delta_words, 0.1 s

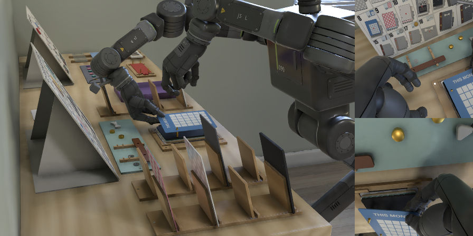R -50 483 1390, 90 24 -36, -12 93 34, 0, tips 15 41 123, 24 50 125, 6 52 124, -10 42 56, -22 42 51. L 15 346 1231, 18 90 41, 91 -31 28, 34, tips 15 -23 124, 24 -71 125, 6 -71 125, -10 -40 66, -21 -39 60. Base. Camera 531, 0 33 94, 100 0 0

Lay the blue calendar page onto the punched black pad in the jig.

R up 2 open 1t499499500i500500500r500500500l500500500 L left 6 up 5 near 37 tipleft 1 close 11t500495499i500504500m500504500r500500500l500500500 B500500500
